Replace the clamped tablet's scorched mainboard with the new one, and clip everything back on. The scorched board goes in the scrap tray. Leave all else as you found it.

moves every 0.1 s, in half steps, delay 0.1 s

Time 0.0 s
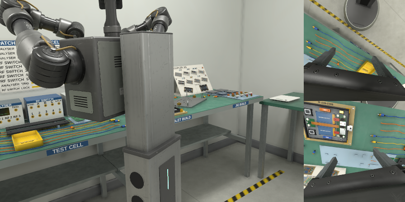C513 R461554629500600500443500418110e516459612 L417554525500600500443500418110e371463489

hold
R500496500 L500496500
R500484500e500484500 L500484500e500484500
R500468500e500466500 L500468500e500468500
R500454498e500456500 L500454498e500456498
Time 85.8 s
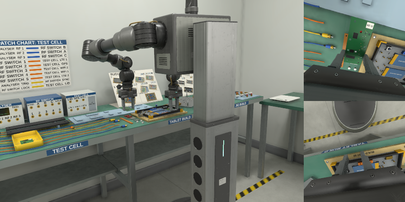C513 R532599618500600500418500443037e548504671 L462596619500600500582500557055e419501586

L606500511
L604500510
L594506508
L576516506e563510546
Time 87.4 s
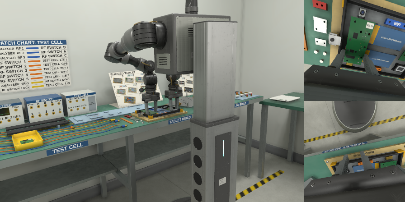C513 R532599619500600500418500443037e548504671 L496604622500600500582500558055e444506609

L500502500500500500510
L500500500500500500506
hold
hold
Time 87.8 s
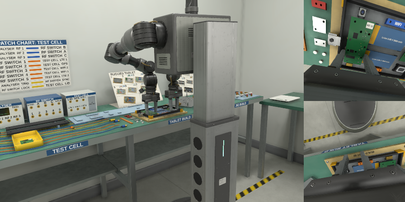C513 R532599619500600500418500443037e548504671 L496605622500600500582500558056e444506608

hold
hold
R486500496 L499488502
R469500493 L493478507500500500476
R448500489 L481480524
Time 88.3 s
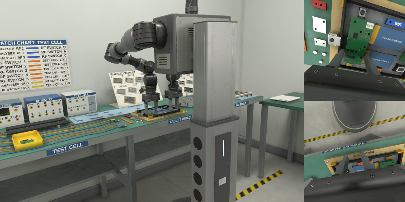C513 R531599618500600500418500443037e547504671 L496604622500600500582500558061e444506609

R431500486 L471488541
R416500484 L457494558
R412500484 L450498566
R416504484 L453500565
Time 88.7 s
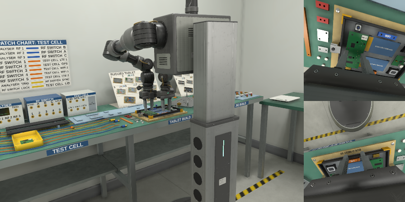C513 R517599616500600500418500443037e540504665 L490601630500600500582500557037e442502608

R428508487 L462502554
R454516491 L474506538
R480520495 L484510523
R494520499 L493512512
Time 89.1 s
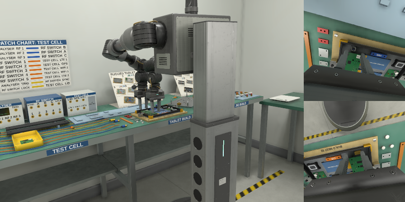C513 R502601613500600500418500443037e533504657 L481601642500600500582500558037e442501608

R500514500 L498512503
R500510500 L500510500
R500506500 L500508500
R500504500
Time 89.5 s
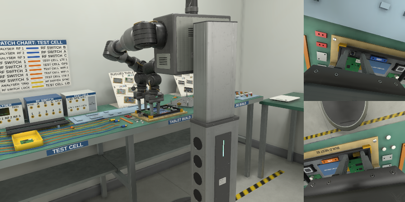C513 R502605613500600500418500443037e533507656 L480604643500600500582500558037e442503608

L501502498
R498502503 L503500495
R497500505 L504500493
hold
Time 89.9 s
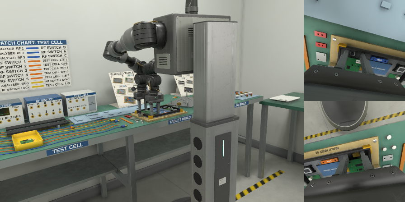C513 R501605613500600500418500443037e533507656 L481605643500600500582500558037e442503608

hold
R498498503 L502498497
R497496505 L502496497
R496494502 L500496496
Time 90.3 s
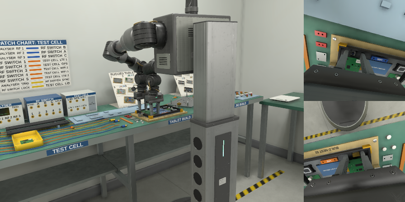C513 R501605613500600500418500443037e533507656 L481604643500600501582500558037e442503608

R493496500 L497498493
R491498499 L495500492
R491500499 L495500492
hold
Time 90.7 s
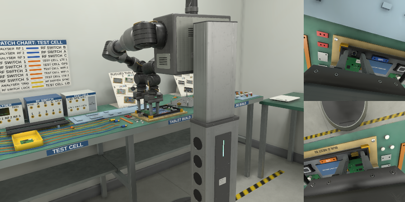C513 R500605613500600500418500443037e533507656 L479604642500600501582500558037e441503607

hold
hold
R498500503 L503502495
R498502503
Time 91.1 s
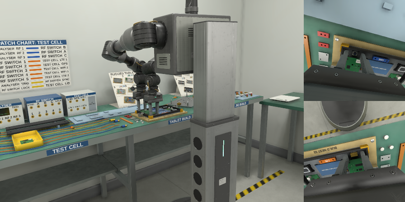C513 R500605612500600500418500443037e532507655 L479604642500600501582500558037e441503607

R498504503 L502504497
R498506503 L502506497498502499500
R498508503 L504508498
R500508504 L504510498
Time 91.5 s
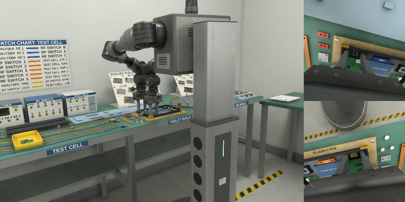C513 R500606612500600499418500443037e532507655 L479605642500600501582500557037e441503607

R500506504 L503510495
R498506503 L502508497e502498501
hold
hold
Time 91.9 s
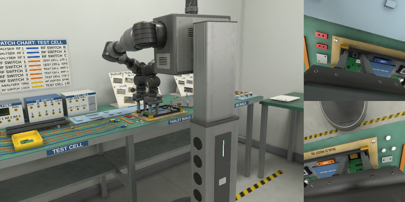C513 R500607612500600500418500443037e532509655 L479607642500600501582500557037e441504607

hold
R502500501 L500500500
R503496499 L499498502
R504482498 L499484502
R503466499 L497466501
